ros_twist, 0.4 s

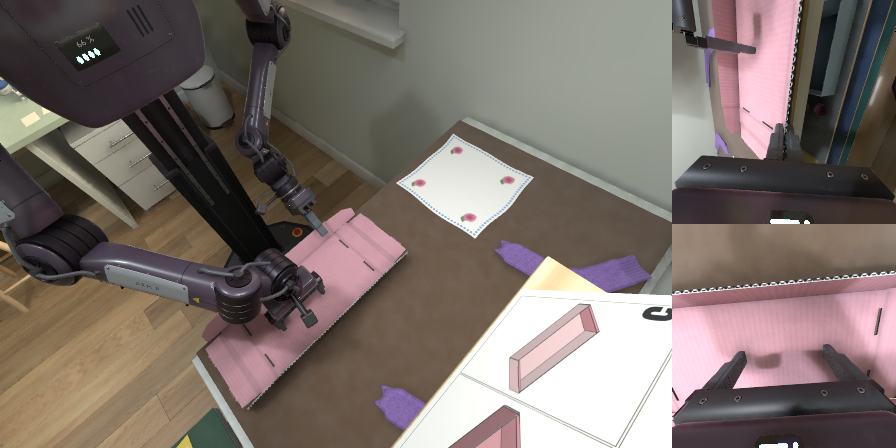R 416 -40 27, 1 0 -100, -1 -100 0, 109. L 299 128 32, 74 1 -67, -67 0 -74, 3. Base. Camera 701 -61 736, -46 28 -84, 68 72 -14

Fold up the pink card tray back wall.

right_twist: {linear: {x: 0.000, y: 0.000, z: 0.000}, angular: {x: 0.00, y: 0.00, z: 0.00}}
right_gripper: {position: 0.110}
left_twist: {linear: {x: 0.014, y: -0.001, z: 0.012}, angular: {x: 0.00, y: 0.68, z: 0.00}}
left_gripper: {position: 0.000}
cmd_vel: {linear: {x: 0.000, y: 0.000}, angular: {z: 0.000}}
